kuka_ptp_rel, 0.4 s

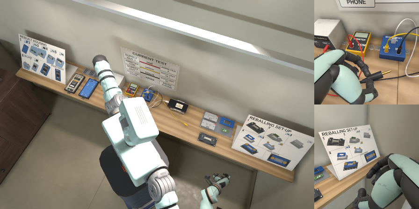R joints -30 78 2 137 29 -39 121, 344 -324 265, 39 57 -72, 86 -51 5, 14, tips 14 21 90, 14 58 92, 6 36 63. L joints 40 94 -124 136 132 75 3, 172 399 107, 43 -37 -82, -27 -92 28, 2, tips 15 -28 90, 18 -47 92, 5 -38 53. Torso joints 442. Base. Camera -114 -357 1592, 26 39 -88, 85 -53 1

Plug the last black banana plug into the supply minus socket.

R: PTP_REL {A1 0.10, A2 0.04, A3 -0.04, A4 0.03, A5 0.07, A6 -0.10, A7 0.04}
R: GRIP(14.1)
L: PTP_REL {A1 -4.85, A2 14.83, A3 -1.53, A4 -2.51, A5 -3.03, A6 -15.49, A7 19.32}
L: GRIP(0.0)
